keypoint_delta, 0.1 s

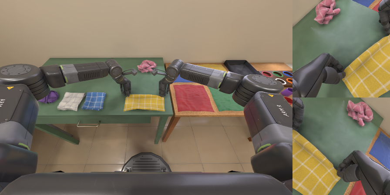R 101 535 427, -7 90 -44, -15 42 89, 0, tips 14 40 125, 20 53 126, 3 53 125, -13 51 122, -29 53 110. L -121 535 428, 6 90 -44, -17 -43 -89, 0, tips 17 -44 124, 19 -56 127, 4 -47 122, -13 -51 122, -29 -53 110. Base. Head 0 52. Camera 1417, 0 80 60, 100 0 0

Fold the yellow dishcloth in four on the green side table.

R499499508503493484498508514t500490500i501510499m501511500r500510500l500510500 L501499507496494487502508517t498514501i502492499m499485503r500488500l501488499 B500500500
